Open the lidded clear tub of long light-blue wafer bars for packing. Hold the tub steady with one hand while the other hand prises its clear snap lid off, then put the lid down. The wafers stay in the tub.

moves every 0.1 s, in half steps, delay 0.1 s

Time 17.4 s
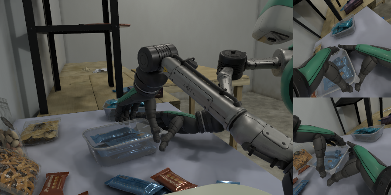C514 R500565390422544456444481581096t529487619i527643597m503612626r486605622l462624585e578528468 L495559391500600500550500414096t508522617i522382616m505382619r489379613l472391599e557544312

Ri501507490m502472502r501477502 Lt507445507i499540509
Ri500500499m502472502r502473502 Lt513445508m499523504r499516506
Ri500498503m502472501r502473501 L504506501t516446508i497540509m498523504
Ri500497504m502472500r502473500 Lt515445507i497540508
Rm501472499r502473499 Lt514445507r499514505
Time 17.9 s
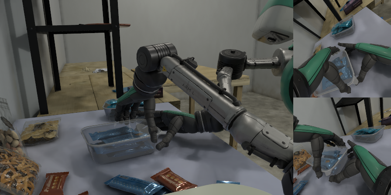C514 R500564391422544456444480580096t527490620i527645595m504602628r487595624l462624585e578528469 L496559390500600500550500413096t510523616i521382617m504382619r488380614l472391599e557544312

hold
L503506503t513445507
R501502492 L501496503
R501506492 L498486499
L498476499
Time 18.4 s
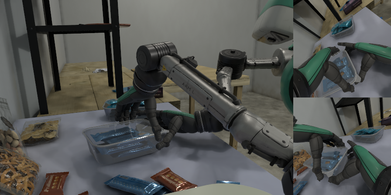C514 R499565391421544456444480580096t531490620i527645596m505599628r488592624l462624585e578528469 L496558390501600499549498413096t521523617i520382617m503384620r487383615l472391599e556543311

L497470501t501445507m500519503r501511504
L500484500
Lt494445507m502519502r502510504
R501506498 Lt492445507i501540508
Lt491445507r502511504
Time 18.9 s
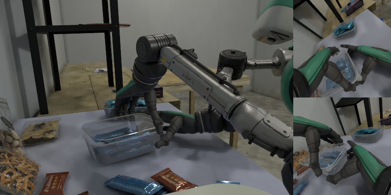C514 R499565391421544457445480581096t536489620i527645596m504597628r488590624l462624585e578528468 L495554390500600500551500414096t523523617i520382617m503384620r487383615l472391599e556541311

Rt491504504i500499501m500507500r500506500 Lt491445507r502512504
Rt467487496m500522496r500518498
R501506498498500499500t466488494m500528492r498527493 Lt492445507r502513505
Rt474488491m501527489r496526490l499499500
Rt487489493m500519491r496525487l498499499
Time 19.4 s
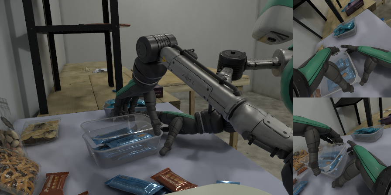C514 R499565391421543457445481581096t512479617i527644597m504626621r486617617l462623585e578528468 L495554390500600500551500414096t515523617i521382617m504383619r488382615l472391599e556541311

Rt496489495m500511496r498516491 Lt495446507i500540508m502520503r501516505
Rt497489493m500506498r500509495
Rt490492491m500505498r501505498l498500500
Rt486496492m500504498l498498504 L500498500
Rt489500497l499494508
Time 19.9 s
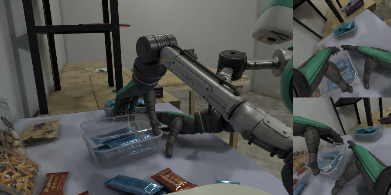C514 R499565391421544456445481581096t510466609i527644597m505641614r485636607l462623584e578528468 L495554390500600500551500414096t514523617i522382617m505383619r489382615l472391599e556540311

Rt494504504r500499500l500494508
Rt497505505 Lt498447507m500520503
hold
R502504501 L498498499500502500500
R519492511 L498484499501516496500
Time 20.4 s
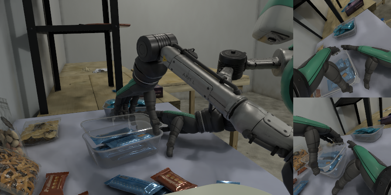C514 R500565391422544456444481581096t511469613i527644597m505641614r485635607l463620590e578528468 L495554390500600500550500414096t514523617i522382617m504383619r489382615l472391599e556540311

R541478523 L496470499502530494500t499447507
R556466534t482505499l498506492e505484548 L502466494502534494500
R560458542t488502499m500500499e507488560 L511470491502536494500e512394496
R560458548t495500499m500501499r499501499e512486563 L517482493501536496500e505442504
R537474534t502497499m500501498e508490543 L512494496501522498500
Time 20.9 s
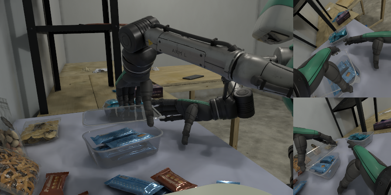C514 R514556401421544456445481581096t495474613i527644597m505641613r485635607l462622587e579524482 L497547389505600500521499402096t515523617i522382617m504383619r489382615l472391599e557518310

R513490513t503497499 L505500498
Lt499448508i498541508r500517506
hold
L502498501
R507494509 L504498499500504500500
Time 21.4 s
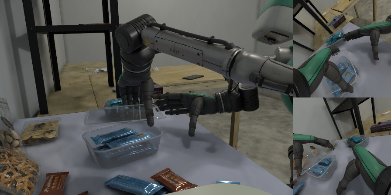C514 R515555402421544457445481581096t498472613i527644597m505642612r484636606l462622587e580523484 L498547388505600500518499402096t516524617i521383617m504384619r488383616l472391599e557518310

R525476532e510496539 L514500496500514500500
R538460555 L523500493498522499500
R538454568e530458572 L528498493499526497500
R535450571e540428567 L530498491499528497500
R532452572e548436569 L536502489499532497500
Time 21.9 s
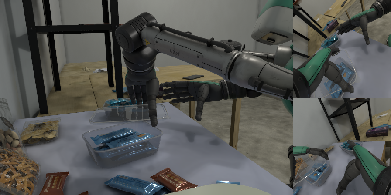C514 R523545416421544456444481581096t498472613i527644597m505642612r484636606l462622586e586514498 L503547387506600499499499400096t517524617i521383617m504384620r488383616l472391599e557520310

R527454575 L540506488499534497500
R520454577 L540506488499536497500
R517460567 L540506488499536497500
R510476539 L541504487498538499500t496447508r502517505
R502492511500500500500 L541504487498538499500
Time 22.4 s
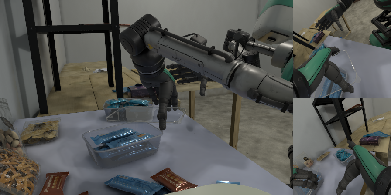C514 R529535434421544456444481581096t498472613i527644597m505642612r484636606l462623586e599508515 L514548383506600496465498406096t517524617i521383617m504384620r488383616l472391599e557525310

L539506486499536497500
L540506488499536497500
L542504489499536497500
L540504488499536497500
L540504488499536497500
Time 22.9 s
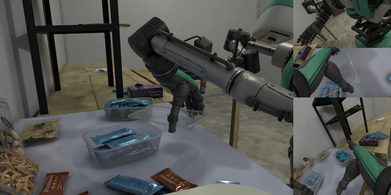C514 R528535434421544456444481581096t498472613i527644597m505642612r484636606l462623586e599508515 L525550380506600493436498423096t516524617i521383617m504384620r488383616l472391599e556528310

L540506488499536497500
L538508488499536497500
L536512487499534497500t496446507i500541507
Rl500501498 L531520490498530499500
L522530493498526499500
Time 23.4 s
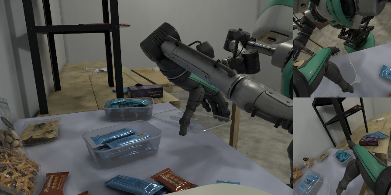C514 R528535434421544456444481581096t498472613i527644597m505642612r484636606l462623586e599508515 L535553377504599491415499448096t516524617i521383617m504384620r488383616l472391599e556532310

L513540494498520499500
Rl499502497 L508548496501514498500e501526503
L501550498501508498500e505516498
L499544497500506500500e505506498
L498534499e505504498
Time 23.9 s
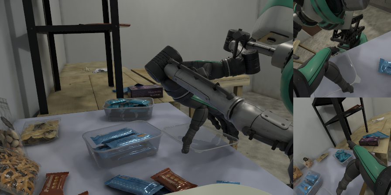C514 R528535434421544456444481581096t498472613i527644597m505642612r484636606l462622587e599509515 L536565376504599490409500459096t516524617i521383617m504384620r488383616l472391599e557537310

L500524500e502504501
L500512500e503502499
hold
L500502500
hold
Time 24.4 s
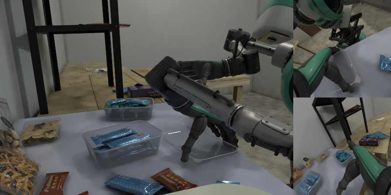C514 R528535434421544456444481581096t498472613i527644597m505642612r484636606l462622587e599508515 L536568376504599490408500460096t516524617i521383617m504384619r489383616l472391599e557537310

L500500500500500500500
hold
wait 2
Lt498457509i500531508m501514503r501512504
Lt498487505i500510504m500505501r500504502
Lt500501500i500499500m500500499r500499500
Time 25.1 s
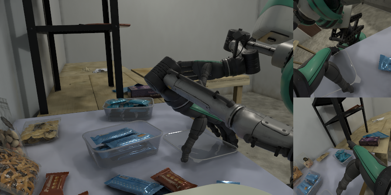C514 R528535434421544456444481581096t498472613i527644597m505642612r484636606l462622587e599508515 L536568376505599490408500460096t517524617i522382617m504383619r489382615l472391599e557537310

Lt497501499i500499499m500499499r500499499l500499499
Lt498501499i500500499m500499499r500499499l500497498
Lt501502498i500500499m500499499r500499498
Lt499505496i500496497m500495496r500495496l500494495
Lt496510489i500490491m500489489r500489490l499489489
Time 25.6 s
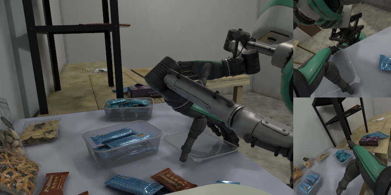C514 R528535434421544456444481581096t498472613i527644597m505642612r484636606l462622587e599508515 L536568376504599490408500460096t517529614i522378614m504379616r488378612l472388597e557537310

Lt498509490i499490491l498490490
Lt500504494i499495495m500494495r499495495
Lt501501499l499496495
Lt501500501i500501501m500500501l499496495
Ll499496495
hold
L500496500l499497496
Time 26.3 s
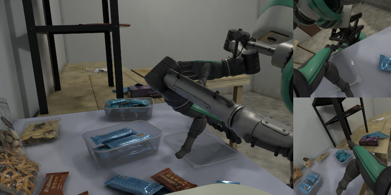C514 R528535434421544456444481581096t498472613i527644597m505642612r484636606l462622587e599508515 L536568376504599490408500460096t515537606i521370607m504369608r487369604l470378587e557537310

L500482500499500502500
L500466500
L497450497
L493440495
L489434494
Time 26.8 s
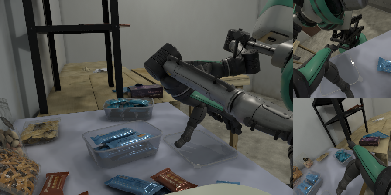C514 R528535434421544456444481581096t498472613i527644597m505642612r484636606l462622586e599508515 L535558376504599490408499460096t515537606i521370607m504370608r487369604l470378587e556530310

L487430494498500499500
L486426493
L487430495
L492456497
hold
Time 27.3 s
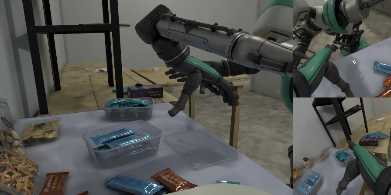C514 R528535434421544456444481581096t498472613i527644597m505642612r484636606l462623586e599508515 L532541374504599489409499460096t515537606i521370607m504370608r487369604l470378587e557512312

hold
L500500500
L500498500
hold
hold
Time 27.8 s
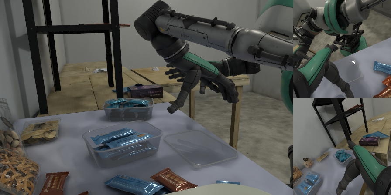C514 R528535434421544456444481581096t498472613i527644597m505642612r484636606l462623586e599508515 L531541374504599489409499460096t515537606i521370607m504370608r487369604l470378587e557512312

hold
hold
hold
hold
hold
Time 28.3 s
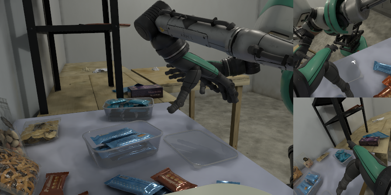C514 R528535434421544456444481581096t498472613i527644597m505642612r484636606l462623586e599508515 L531541374504599489409499460096t515537606i521370607m504370608r487369604l470378587e557512312

hold
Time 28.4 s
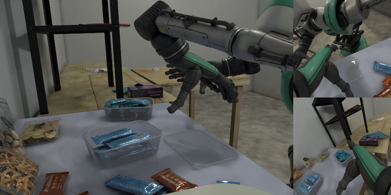C514 R528535434421544456444481581096t498472613i527644597m505642612r484636606l462623586e599508515 L531541374504599489409499460096t515537606i521370607m504370608r487369604l470378587e557512312

hold
hold
hold
Rl500500499
hold
hold
Rl499502497
done
